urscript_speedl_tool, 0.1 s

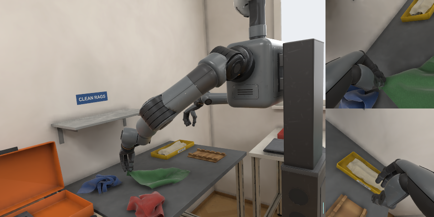R 156 302 1407, 1 100 0, -77 1 64, 27, tips 17 25 123, 26 69 125, 6 68 124, -15 69 121. L -200 435 1078, 1 100 0, 44 0 -90, 0, tips 14 -42 124, 23 -47 124, 6 -52 126, -13 -47 121. Base. Camera 502, -1 13 99, 100 8 0

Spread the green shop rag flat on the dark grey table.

speedl(in_tool([0.000, 0.000, 0.000, 0.00, 0.00, 0.00]), a=5) # right
rq_move(183) # right
set_thumb([0.000, 0.000, 0.000]) # right
set_index([0.000, 0.000, 0.000]) # right
set_middle([0.000, 0.000, 0.000]) # right
set_ring([0.000, 0.000, 0.000]) # right
speedl(in_tool([0.005, -0.163, 0.045, -0.02, 0.02, 0.12]), a=5) # left
rq_move(254) # left
set_thumb([0.000, 0.000, 0.000]) # left
set_index([0.000, 0.000, 0.000]) # left
set_middle([0.000, 0.000, 0.000]) # left
set_ring([0.000, 0.000, 0.000]) # left
set_base([0.000, 0.000, 0.00])
